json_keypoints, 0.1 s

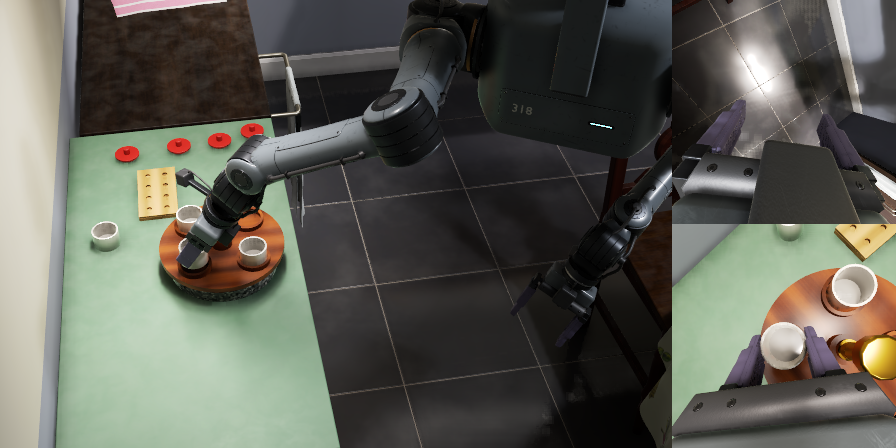R 357 -594 960, -1 -50 -86, -100 2 0, 51. L 161 34 789, 26 -38 -89, -15 -92 35, 94. Base. Camera 1464 86 2193, -69 -25 -68, -34 94 0
{"right": {"points": [358.1, -533.3, 1063.3, 392.3, -594.5, 959.7, 321.4, -593.1, 959.7]}, "left": {"points": [129.8, 80.1, 895.2, 152.7, -18.4, 809.1, 170.1, 86.8, 768.8]}, "base": [0.0, 0.0, 0.000]}

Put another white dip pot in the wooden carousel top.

{"right": {"points": [358.3, -534.2, 1058.8, 389.7, -595.3, 955.2, 324.9, -594.1, 955.2]}, "left": {"points": [129.9, 80.2, 895.1, 152.9, -18.3, 809.0, 170.3, 86.9, 768.7]}}
